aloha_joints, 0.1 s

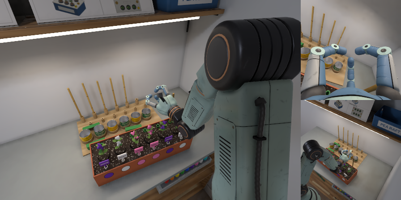R joints 23 19 140 -28 -74 100, 532 -110 1154, 100 6 -5, 6 -100 -1, 24, tips 0 -20 133, 17 10 133, -17 10 133. Torso joints 310. Base. Camera 44 169 1574, 68 -37 -63, -48 -88 0
[0.408, 0.332, 2.441, -0.492, -1.288, 1.748, 0.17, 0.000, -0.020, 0.133, 0.017, 0.010, 0.133, -0.017, 0.010, 0.133, 0.310, 0.000, 0.000, 0.000]

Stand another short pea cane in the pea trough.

[0.287, 0.387, 2.331, -0.356, -1.215, 1.722, 0.17, 0.000, -0.020, 0.133, 0.017, 0.010, 0.132, -0.018, 0.010, 0.133, 0.310, 0.000, 0.000, 0.000]
